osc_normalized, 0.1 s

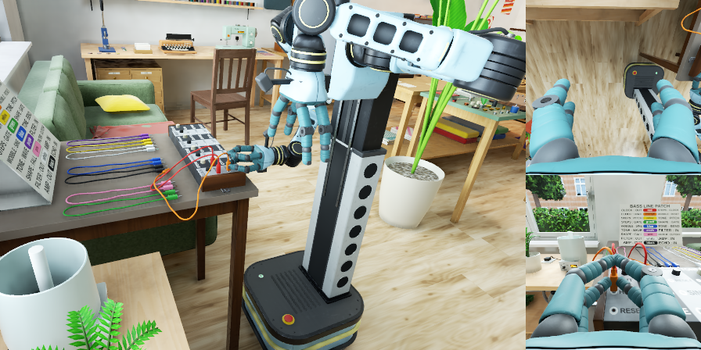R 343 -10 85, 100 1 4, 1 -100 1, 0, tips 18 -3 130, 19 5 132, -19 11 131, -19 -10 131. L 366 363 291, 0 0 -100, 0 -100 0, 112, tips 19 66 131, 19 -66 131, -19 -66 131, -19 66 131. Base. Camera 699 867 525, -42 -79 -46, -90 43 8

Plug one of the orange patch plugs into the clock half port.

[0.003, 0.001, -0.017, 0.000, 0.000, 0.000, 1.00, 0.000, 0.000, 0.000, 0.000, 0.000, 0.000, 0.000, 0.000, 0.000, 0.000, 0.000, 0.000, -0.002, 0.000, 0.001, 0.000, 0.000, 0.000, -1.00, 0.000, 0.000, 0.000, 0.000, 0.000, 0.000, 0.000, 0.000, 0.000, 0.000, 0.000, 0.000, 0.000, 0.000, 0.000]
